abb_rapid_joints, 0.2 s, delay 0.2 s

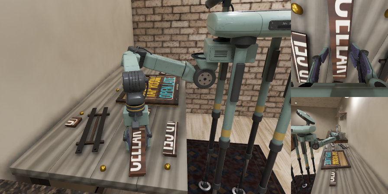R joints -6 108 -87 101 -72 89 6, 481 425 28, 0 0 -100, 98 21 -1, 64. Torso joints 588. Base. Camera 332 964 479, 19 -89 -42, -98 -19 -4
MoveAbsJ [-6.4,107.7,-87.2,101.3,-71.7,89.3,6.0], vmax, fine, tool0;
g_MoveTo 64.3;
Set_torso [587.7];
Set_base [0.0,0.0,0.0];

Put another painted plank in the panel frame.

MoveAbsJ [-6.0,107.7,-87.0,101.8,-72.0,88.8,6.2], vmax, fine, tool0;
g_MoveTo 38.3;
